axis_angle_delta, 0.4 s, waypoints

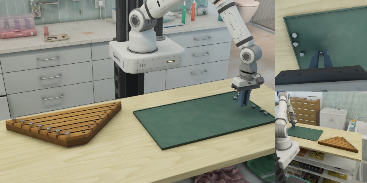R 597 254 51, 0 0 -100, -1 -100 0, 14. Base. Camera 1626 -635 746, -83 32 -45, 36 93 1

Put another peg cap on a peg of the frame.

position: -0.5 -14.8 3.0; rotation: -0.37 0.87 -0.32 0.2; gripper: 0.0
base: 0.0 0.0 0.0
